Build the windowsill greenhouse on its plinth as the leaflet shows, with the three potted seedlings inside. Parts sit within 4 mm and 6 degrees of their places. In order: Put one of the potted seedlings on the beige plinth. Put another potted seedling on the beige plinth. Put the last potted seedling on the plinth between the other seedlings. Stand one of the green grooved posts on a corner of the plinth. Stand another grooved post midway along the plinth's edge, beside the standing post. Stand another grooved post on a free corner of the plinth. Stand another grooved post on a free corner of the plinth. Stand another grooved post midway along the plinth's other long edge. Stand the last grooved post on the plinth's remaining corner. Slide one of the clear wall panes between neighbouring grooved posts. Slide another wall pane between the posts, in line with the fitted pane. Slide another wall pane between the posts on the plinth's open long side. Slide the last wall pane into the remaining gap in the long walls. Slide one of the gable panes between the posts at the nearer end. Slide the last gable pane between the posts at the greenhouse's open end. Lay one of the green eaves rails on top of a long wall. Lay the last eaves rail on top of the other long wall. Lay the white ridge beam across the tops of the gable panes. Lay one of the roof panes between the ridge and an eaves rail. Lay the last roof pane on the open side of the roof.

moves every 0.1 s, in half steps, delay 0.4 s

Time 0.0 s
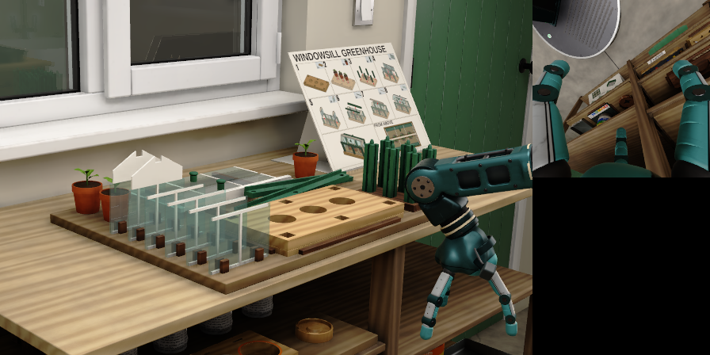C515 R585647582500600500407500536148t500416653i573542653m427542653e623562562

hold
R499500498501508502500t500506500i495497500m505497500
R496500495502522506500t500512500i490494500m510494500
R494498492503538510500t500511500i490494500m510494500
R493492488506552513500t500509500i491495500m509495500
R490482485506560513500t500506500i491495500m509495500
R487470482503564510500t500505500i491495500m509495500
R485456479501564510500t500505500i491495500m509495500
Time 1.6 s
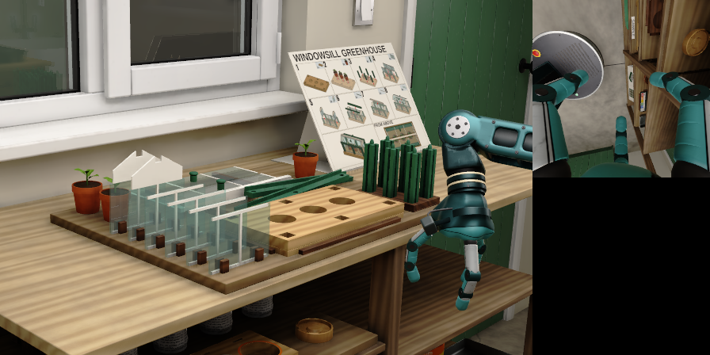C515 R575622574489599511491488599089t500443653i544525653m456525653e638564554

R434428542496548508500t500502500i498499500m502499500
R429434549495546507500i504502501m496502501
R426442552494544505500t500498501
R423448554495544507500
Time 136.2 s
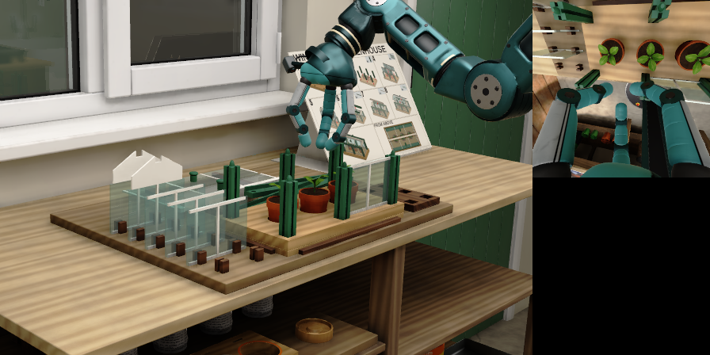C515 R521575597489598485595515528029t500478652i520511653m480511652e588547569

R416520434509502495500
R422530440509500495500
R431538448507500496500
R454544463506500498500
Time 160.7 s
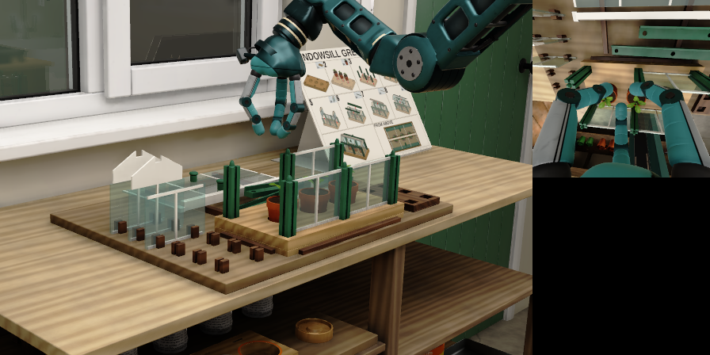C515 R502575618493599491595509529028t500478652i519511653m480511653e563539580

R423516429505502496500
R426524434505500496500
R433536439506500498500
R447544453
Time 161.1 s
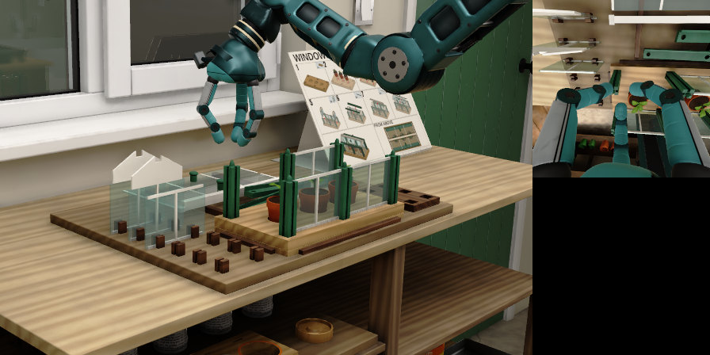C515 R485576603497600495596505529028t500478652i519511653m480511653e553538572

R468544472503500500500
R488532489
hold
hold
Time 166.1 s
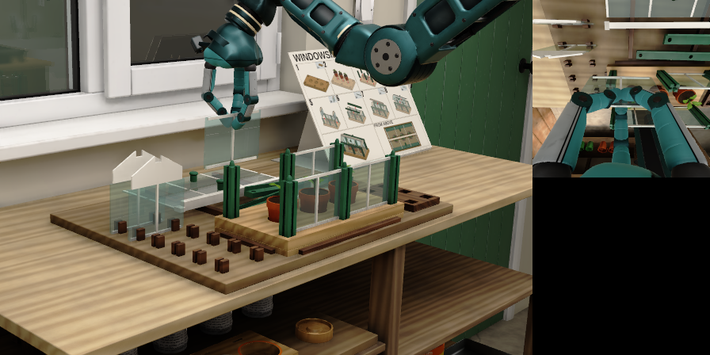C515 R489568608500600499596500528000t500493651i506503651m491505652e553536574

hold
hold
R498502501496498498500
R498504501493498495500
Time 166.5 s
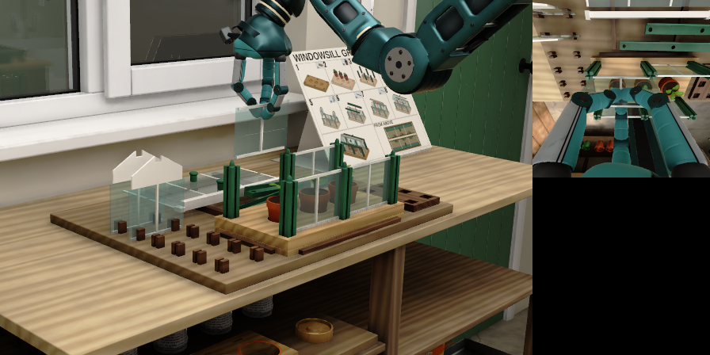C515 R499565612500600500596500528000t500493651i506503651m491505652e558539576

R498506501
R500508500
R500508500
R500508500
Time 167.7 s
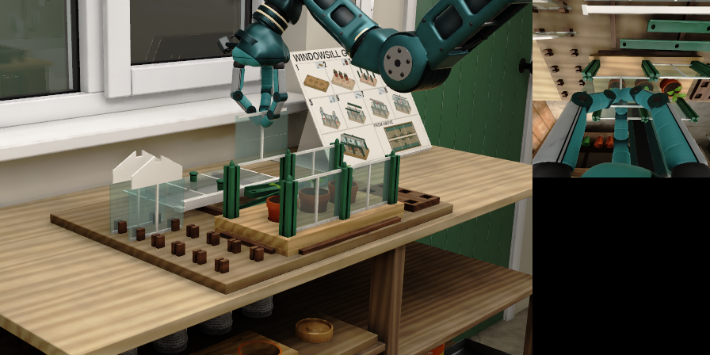C515 R499569612502600497596498529000t500493651i506503651m491505652e557538576

R500520500
R500544500
R499556498
R499558498
R502558499
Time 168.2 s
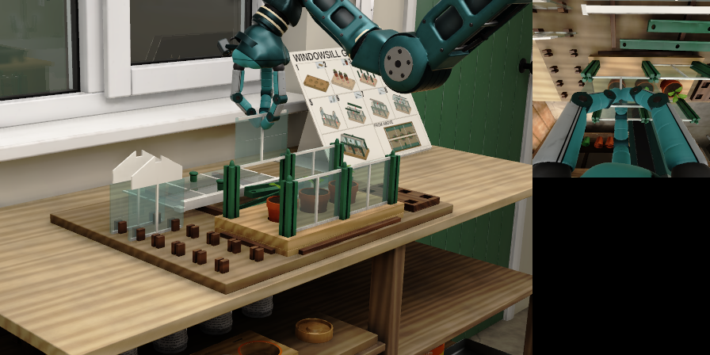C515 R499570612503600497596498529000t500493651i506503651m491505652e558539576

R502556499
R500542500
R500526500
R500512500
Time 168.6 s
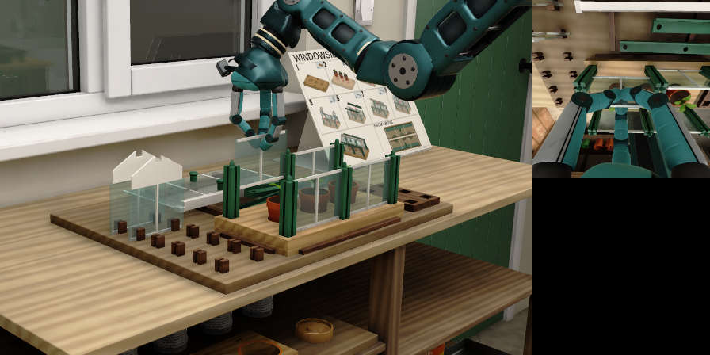C515 R499581612503600497596498529000t500493651i506503651m491505652e559541574

R500504500
hold
hold
Rt500514491i480489484m524486482
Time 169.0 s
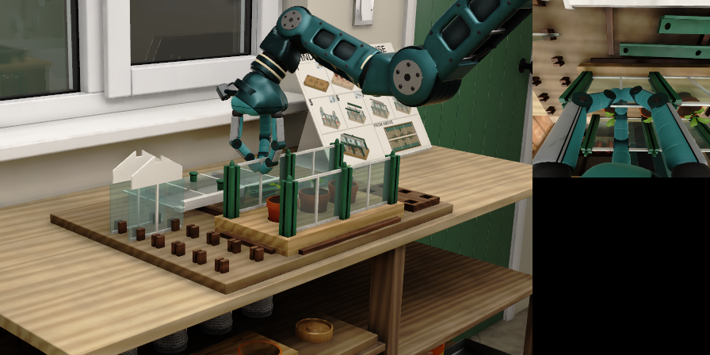C515 R499590612503600497596498529000t500493651i506503651m491505652e561543573

Rt500503496i493496493m511494491
Rt500489501i508505500m496503499
Rt500485502i513508502m490506500
Rt500484503i515509503m489506501
Rt500491502
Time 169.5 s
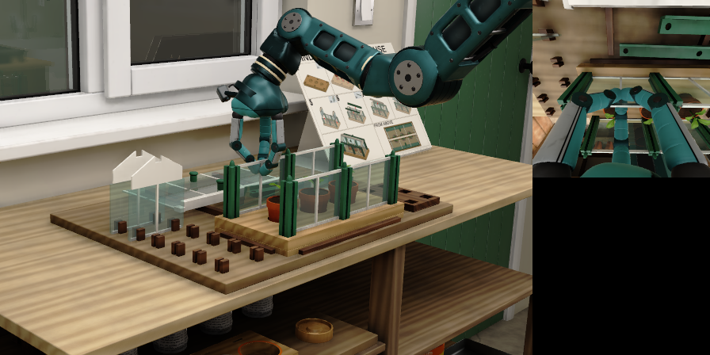C515 R499590612502600497596499529000t500493650i506503651m491505652e561543573

Rt500498501i504502501m497502501
Rt500501500
R500490500i498499500
R500476500
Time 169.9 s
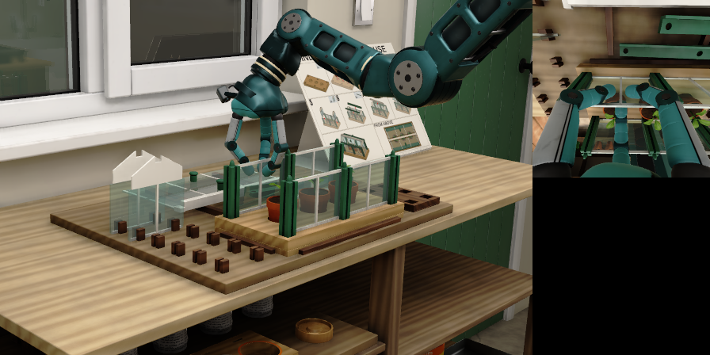C515 R499591612503600497596498529022t500479652i516509652m484509652e561543573

R496462498498496501500
R494454492498488501500
R487454482500480503500
R478460464499470506500
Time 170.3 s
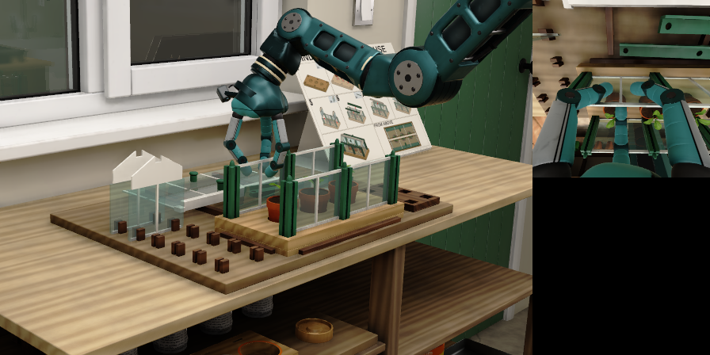C515 R499590612503600497596498529029t500477653i520512653m480511653e561543573

R473470452497464505500
R471480449497464505500
R471488449498464507500
R472494451498464507500
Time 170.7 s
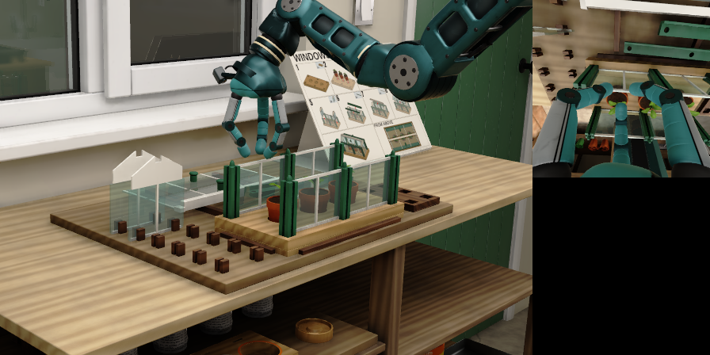C515 R498581610501600497593500537028t500477653i519511653m480511653e559541574

R473496452497464505500
R472496451497462505500
R469496448498464507500
R468496446498466507500
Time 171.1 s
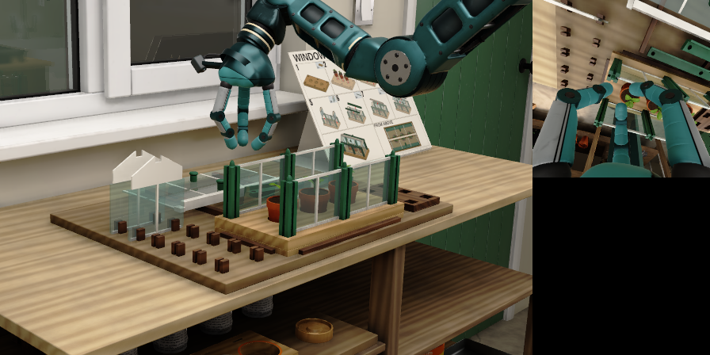C515 R491576599498600495579505561028t500477653i519511653m480511653e555540572

R472496448497468505500
R476498455498476504500
R483498470500486503500
R493500488
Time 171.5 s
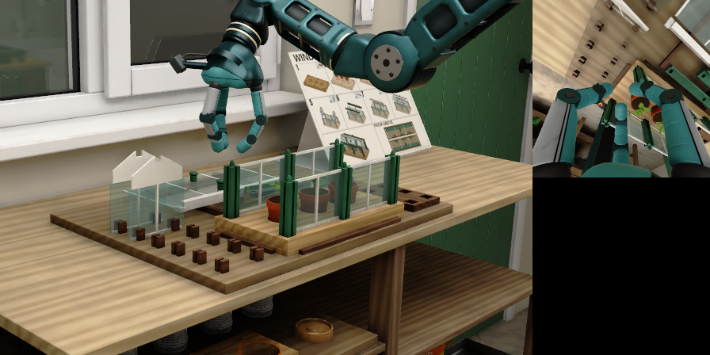C515 R485575588495600493560509580028t500477653i519511653m480511653e550537569

R499500498
hold
hold
B504500495
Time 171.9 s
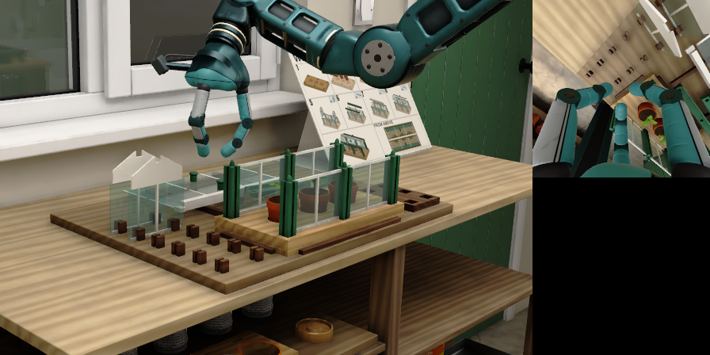C515 R480575579493599491544511589028t500477653i519511653m480511653e546535567

B514500481
B527499463
R493504504 B537498449
B539498446
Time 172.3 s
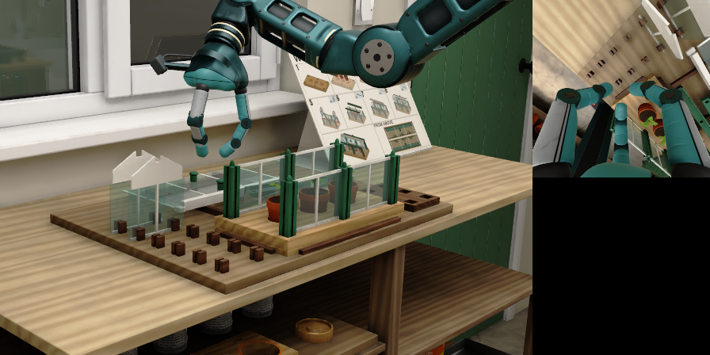C515 R479575578493599491543512589028t500477653i519511653m480511653e546535566

B534499455
B523499469
B510500486
R514490491
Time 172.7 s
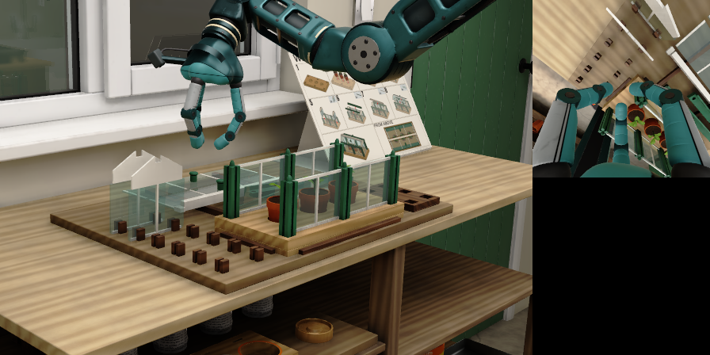C515 R474574596491599492554511583028t500477653i519511653m480511653e537535578

R511492491
hold
hold
hold
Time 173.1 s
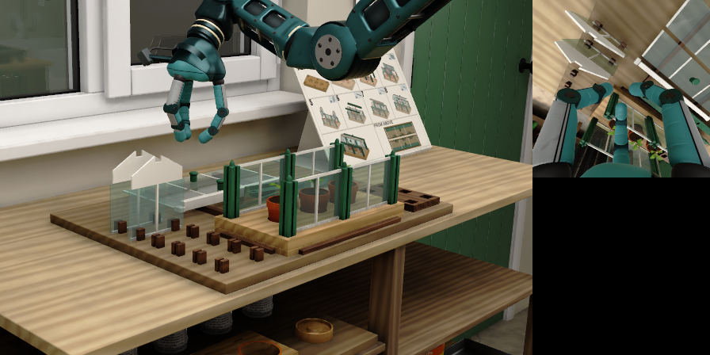C515 R469575609492599492560512579028t500477653i519511653m480511653e533535583

hold
hold
hold
hold
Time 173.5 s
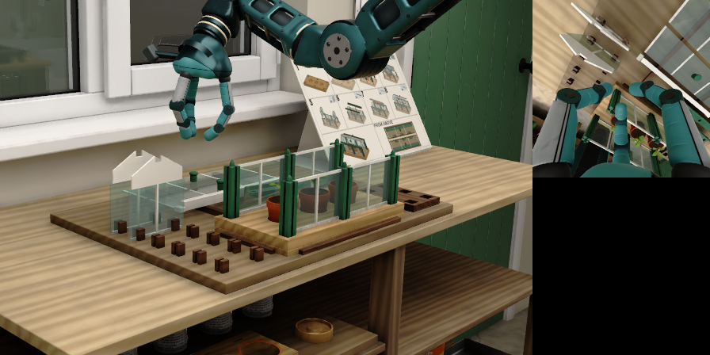C515 R471574607491599492560512579028t500477653i519511653m480511653e534535583

R488504486500492500500
R475510474500482503500
R469506466499472506500
R466500463499466506500
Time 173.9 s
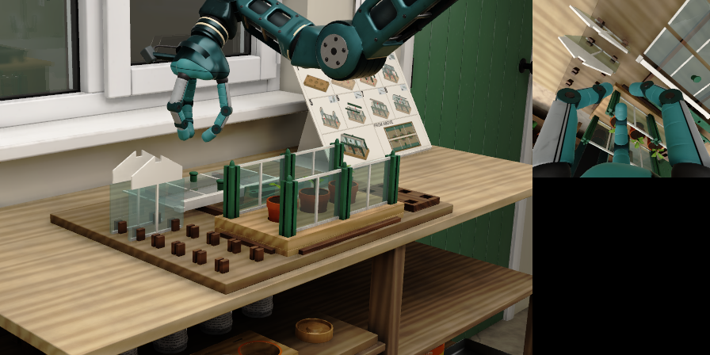C515 R471574607491599492560512579028t500477653i519511653m480511653e534535583

R468496462499466506500
R471496462499466506500
R476502468499472506500
R482510479499480506500
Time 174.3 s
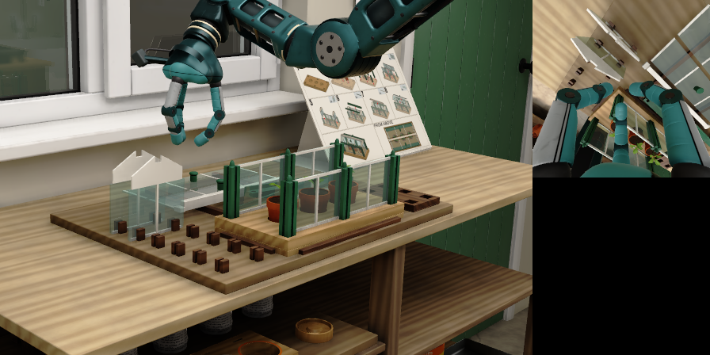C515 R466576602490599491547513587028t500478653i519511653m480511653e529532581

R491510489
hold
hold
hold
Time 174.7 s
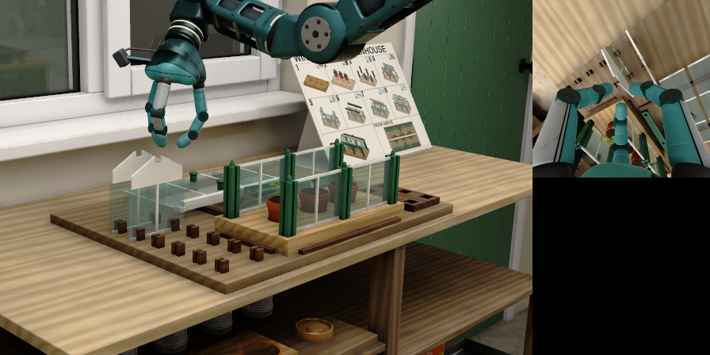C515 R460576594488599488525515596028t500478653i519511653m480511653e524528580

hold
R499514496501500502500
R499530493503500503500
R496536493
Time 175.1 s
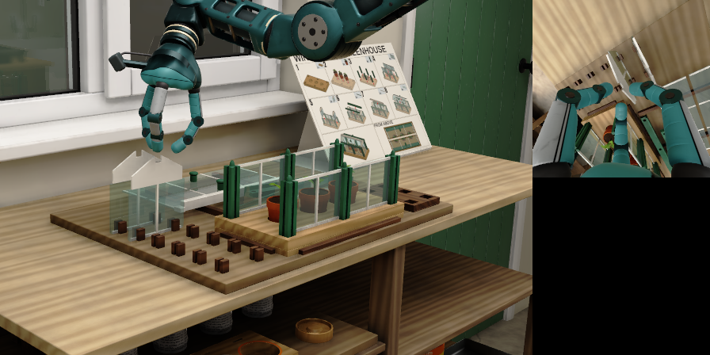C515 R459577593488598488523515596028t500478653i519511653m480511653e524528580

R498536494501500502500
R496528495
R497522497
R497510500
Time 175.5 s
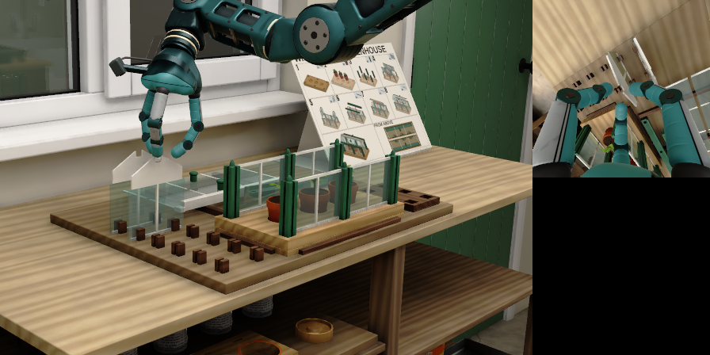C515 R459581592487598488522514596028t500478653i519511653m480511653e525530578

hold
hold
hold
Rt500505500i496497500m505497500
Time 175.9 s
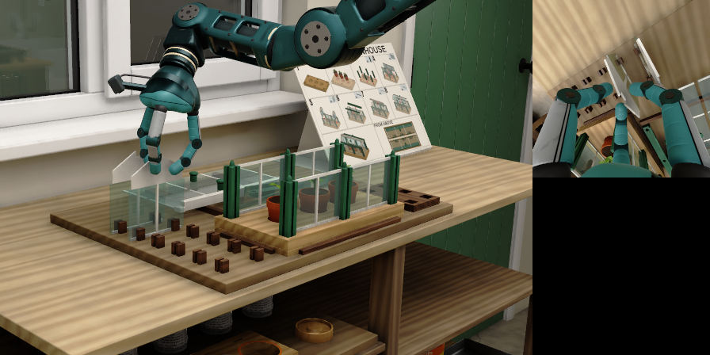C515 R458586592486598489522514596028t500478653i519511653m480511653e525530578

hold
Rt500505500i495497500m505497500
Rt500505500i495497500m505497500
Rt500505500i495497500m505497500
Rt500505500i495497500m505497500
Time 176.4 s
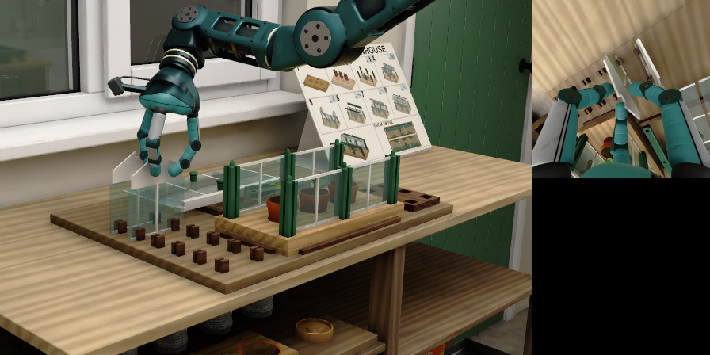C515 R458586592486598489522514596024t500480653i517510653m482510653e525530578

Rt500505500i495497500m505497500
Rt500505500i495497500m505497500
Rt500505499i499500499m503498499
Rt500506500m501500499
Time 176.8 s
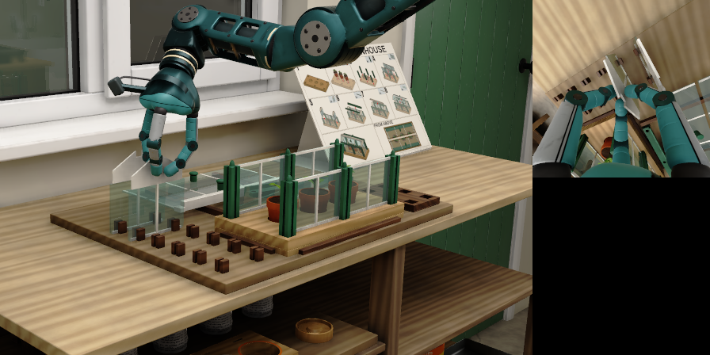C515 R458586592486598489522514596011t500486653i512507653m488507653e525530578

Rt500505498i492495496m507496496
Rt500511493i481489489m516490489
Rt500518488i473484481m525486482
Rt500520486i471483478m526485479
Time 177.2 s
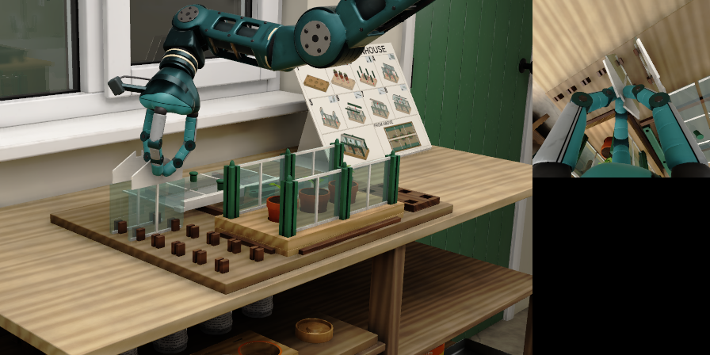C515 R458586592486598489522514596005t500490653i511506654m491505653e525530578

Rt500519487
hold
Rm525486480
hold
hold
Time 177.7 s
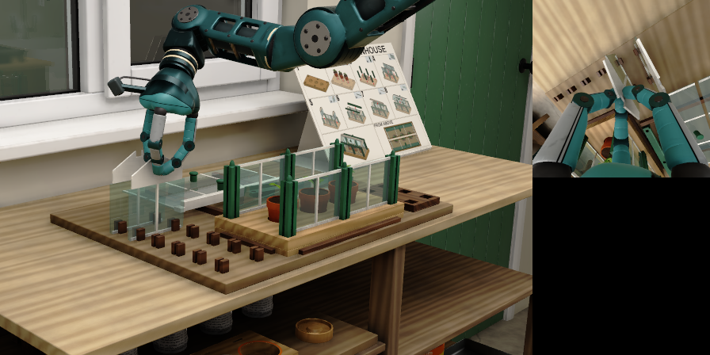C515 R458586592486598489522514596000t500493652i509505653m494503652e525530578

hold
hold
R500500497
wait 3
R500482500
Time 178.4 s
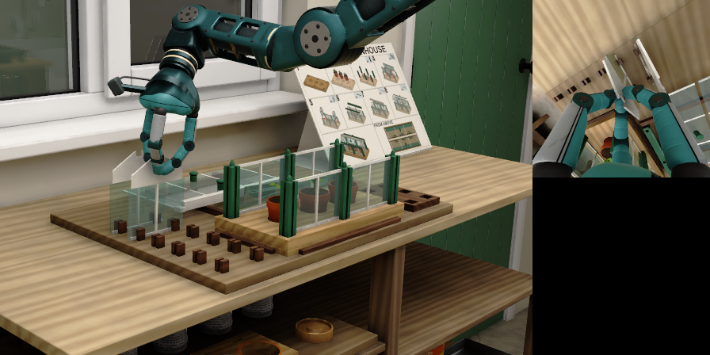C515 R458586591486598489522514596000t500493651i509505653m494503651e525530578

R503466500
R506458498500510500500
R513456494500522500500
R528454490498536501500
R541454487500546503500
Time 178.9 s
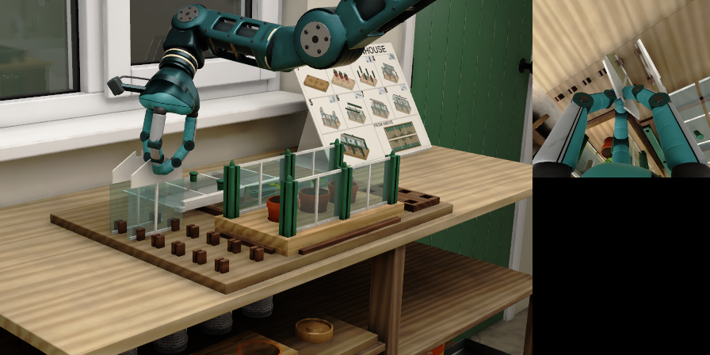C515 R458585591486598489522514596000t500493651i509505653m494503651e525530578

R548460483500552503500
R550466485498554501500
R548470486498554501500
R545470488498552501500
